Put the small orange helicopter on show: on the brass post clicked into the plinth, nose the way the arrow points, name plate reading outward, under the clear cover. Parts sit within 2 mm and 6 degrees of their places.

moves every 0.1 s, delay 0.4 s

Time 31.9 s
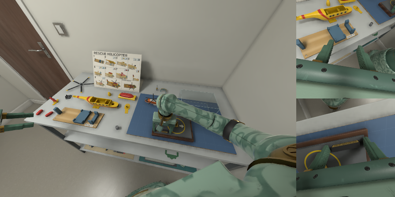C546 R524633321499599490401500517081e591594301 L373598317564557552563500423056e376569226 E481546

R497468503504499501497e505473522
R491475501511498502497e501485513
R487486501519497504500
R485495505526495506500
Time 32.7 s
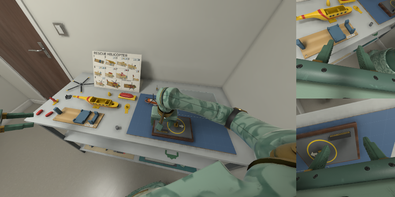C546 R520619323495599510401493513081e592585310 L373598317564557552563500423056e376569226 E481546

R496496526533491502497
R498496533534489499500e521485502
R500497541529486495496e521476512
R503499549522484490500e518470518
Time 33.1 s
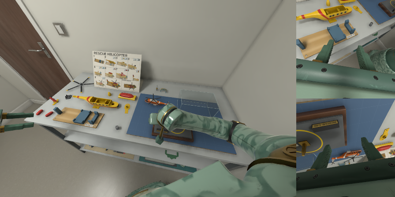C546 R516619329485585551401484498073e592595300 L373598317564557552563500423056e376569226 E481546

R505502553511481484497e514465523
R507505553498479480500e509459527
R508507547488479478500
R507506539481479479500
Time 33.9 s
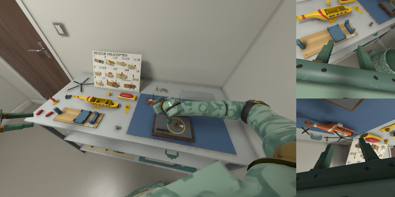C546 R517620365472568568416517448063e603575311 L373598317563557552563500423056e376569226 E481546

R500502514479476488500
R499502509484479492500
R499501505490486495500
R499500502495494498500
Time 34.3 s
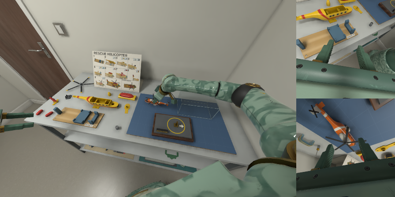C546 R518622376476592532443513419060e595563321 L373598317563557552563500423056e376569226 E481546

hold
hold
hold
hold
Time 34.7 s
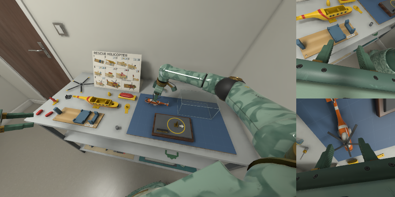C546 R518623380482598506466500406060e581561327 L373598317563557552563500423056e376569226 E481546

hold
R501499499
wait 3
R496512501501498500500
R492525503501497500500
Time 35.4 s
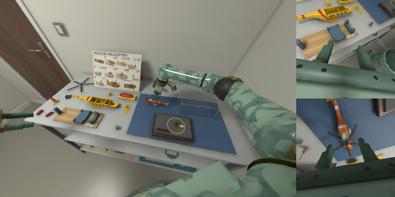C546 R518623380482598506466500406060e581561327 L373598317564557552563500423056e376569226 E481546

R492531503
R494529502
R496524501
R497517501
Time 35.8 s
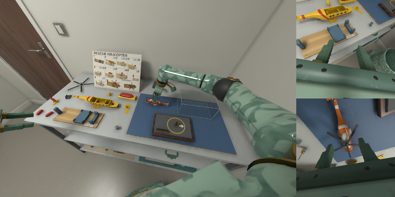C546 R517626380482598506468500405060e580561327 L373598317563557552563500423056e376569226 E481546

R499509500
hold
hold
R500499500500500500460
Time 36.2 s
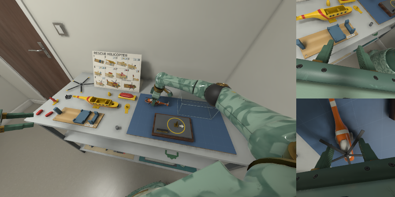C546 R514638381482598506469500405060e573567326 L373598317563557552563500423056e376569226 E481546

R500499500500500499460
R500499500500500500460
R500500499500500500490
R500500499500500500490
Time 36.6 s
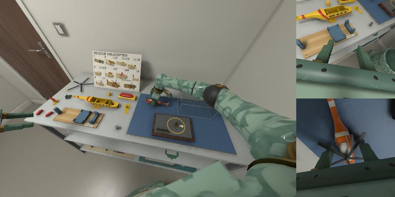C546 R514639381482598506469500405060e572569326 L373598317563557552563500423056e376569226 E481546

R500499499500500500490
hold
hold
hold
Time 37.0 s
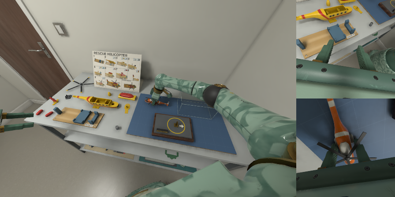C546 R514639381482598506469500405040e572569326 L373598317564557552563500423056e376569226 E481546

hold
R502491495500495500500
R503483490500489500500
R504480486500481500500
R505483483500475500500
R506486481499473500500
R507488480499472500500
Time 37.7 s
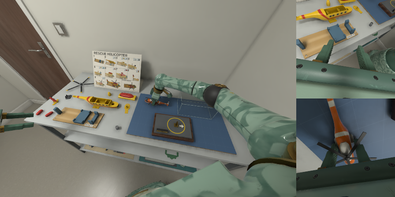C546 R514638380482598506471500404040e573568326 L373598317564557552563500423056e376569226 E481546

R507489479499471500500
R508489479499472500500
R509490480499472500500
R509491480499472500500e511494499
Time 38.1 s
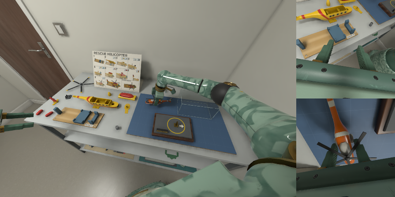C546 R516631374481598500503501400040e580566326 L373598317564557552563500423056e376569226 E481546

R510491480499471500500
R510491480499471500500
R511491481499472501500
R511492481499472501500
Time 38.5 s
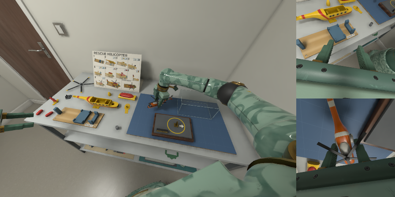C546 R519627365483598493543501409040e585564325 L373598317564557552563500423056e376569226 E481546

R512493482500472500500
R511493483500472500500
R512493483499472500500
R512493483499472500500
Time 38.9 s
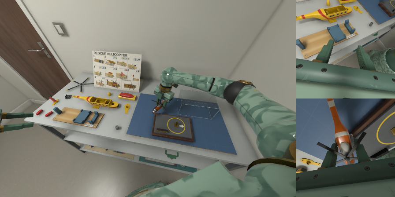C546 R524623357487598486576500435040e590562324 L373598317564557552563500423056e376569226 E481546

R512494484499472500500
R512494485500472500500
R512494485500472500500
R513494486500472500500
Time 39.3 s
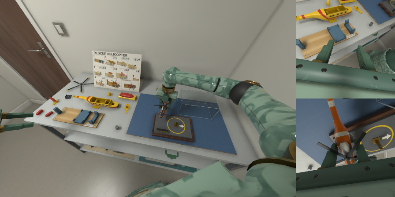C546 R528620351493598483594501466040e594561322 L373598317564557552563500423056e376569226 E481546

R512494487499473500500
R512495487499473500500
R512495488499472500500
R511496489500472500500
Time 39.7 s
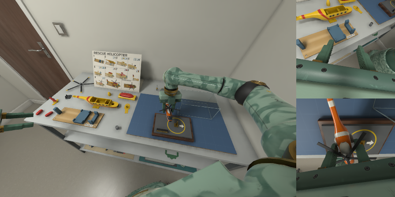C546 R534618343502598482599500512040e597561321 L373598317564557552563500423056e376569226 E481546

R511496489500472500500
R510497490500473500500
R510498491499473500500
R509498491499473500500
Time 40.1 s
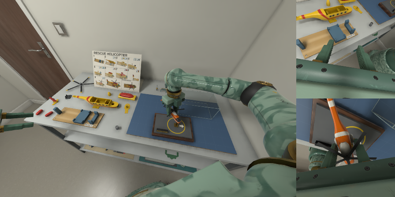C546 R539616338509598483586500550040e601560319 L373598317564557552563500423056e376569226 E481546

R508498492500472500500
R508500493500473500500
R507503494500478500500
R505505495500483500500
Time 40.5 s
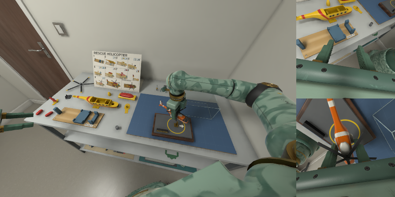C546 R543615334515598489559500581040e604560317 L373598317564557552563500423056e376569226 E481546

R502504497500491500500
R501501499
hold
hold
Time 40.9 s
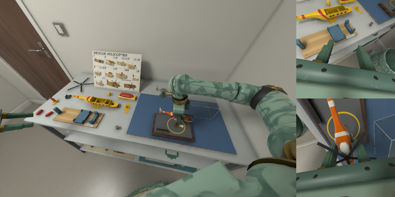C546 R546615331518598495525500597040e606561315 L373598317564557552563500423056e376569226 E481546

R500507499
R500515498501500500500
R500514499
R500509499501500501500
R500506500
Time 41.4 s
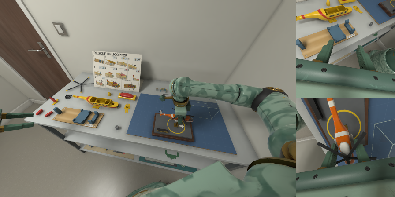C546 R547616331519598497517500599040e607562314 L373598317564557552563500423056e376569226 E481546

R500505499
hold
hold
hold
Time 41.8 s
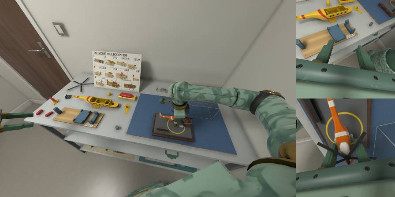C546 R547621330519598498517499599040e607565313 L373598317564557552563500423056e376569226 E481546

R501501499
R502503499
R502503500
R502503500
hold
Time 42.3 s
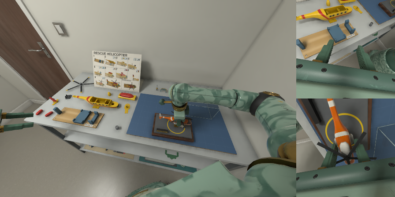C546 R547622330518598498517499599040e607566312 L373598317564557552563500423056e376569226 E481546

R501501500500500499516
hold
hold
hold
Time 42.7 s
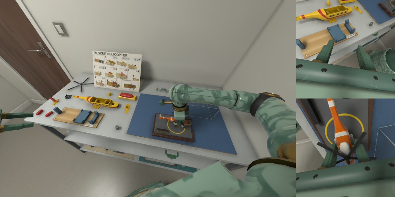C546 R547624330518598498517499599040e607567312 L373598317564557552563500423056e376569226 E481546

R500498499
R499493500 L503500501
R498487500 L506500503500501500500
R496477500 L508500504
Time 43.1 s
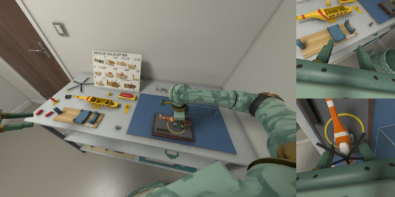C546 R547624330519598498517499599056e607567312 L373598317564557552563500423056e376569226 E481546

R494468502501501501500 L510500505501501500500
R488466507504505503500 L511501505501502500500
R482470514507510506500 L511501504
R472478524511519512500 L511500505500502500500
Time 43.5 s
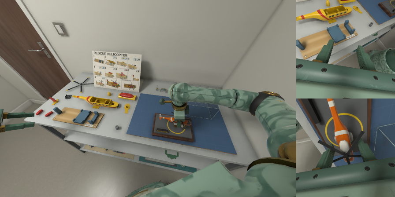C546 R547621330519598498517499599056e607565313 L375598317564557551563500422056e376569226 E481546

R465486531514526518500 L511500505
R460490532514530522500 L511500505500501500500
R458491531512532524500 L511501504500501500500
R456491529508533526500 L511500504500502500500
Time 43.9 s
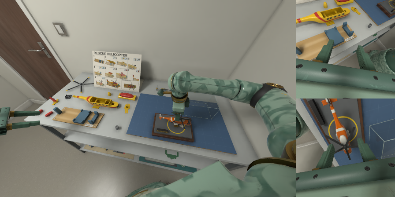C546 R542608333514599502524494597056e605559317 L379598319565557551561500421056e377570227 E481546

R453492528505533527500 L511501505500502500500
R452492526501534528500 L511500505501502500500
R450493524497535528500e474522503 L511500505
R449492521492536527500e468521504 L511500504500501500500
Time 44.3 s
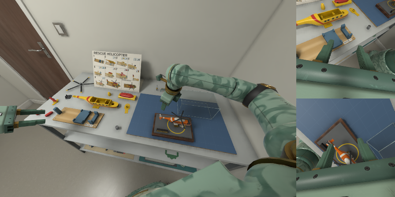C546 R526603346490598519564491577056e601562318 L383598322566557549560500420056e378571228 E481546

R449493519487536526500 L511500504500502500500
R449493518481536524500 L511500505500502500500
R450493516476537522500 L511500505500502500500
R453492513473538518500 L511500504500502500500
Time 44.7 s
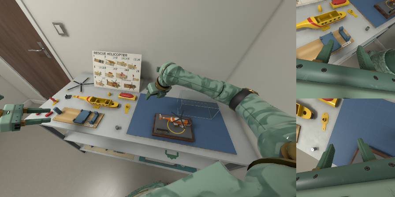C546 R506600357466588532590522537056e592569320 L388599324567557548558501418056e378572230 E481546

R458492510470538514500 L511500504500502500500
R464490507468537509500 L511500504500502500500
R471489505468535505500 L511500504500502500500
R477488504468534500500 L511500504500502500500
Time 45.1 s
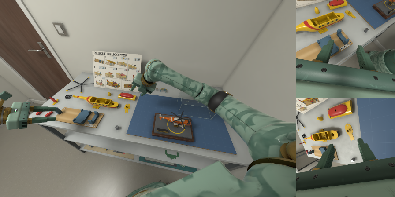C546 R484597365453583530581554479056e574574323 L393599326568557546555501417056e379573232 E481546

R483488502469533497500 L511500504500502500500
R490488501475527495500 L509500503499502500500
R495490500482520495500 L508500502499502500500
R498493500490511497500 L505499501
